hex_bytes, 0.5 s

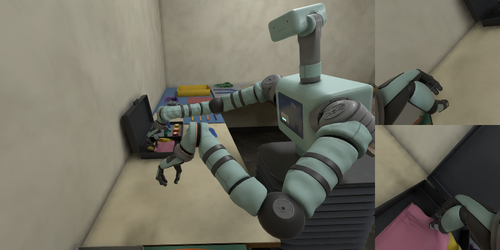R -207 515 973, 12 99 0, -99 12 1, 0, tips 10 30 105, 18 41 105, 3 44 105. L -77 426 546, 0 100 0, 100 0 -1, 22, tips 13 -22 104, 18 -56 105, 3 -57 106. Base. Camera 548, -2 38 93, 100 4 0

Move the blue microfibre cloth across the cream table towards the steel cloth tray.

800800800800800800B707E267C88480F92B84A7FA8CF839800800800800800800B9E800800800800800800800800800800800800
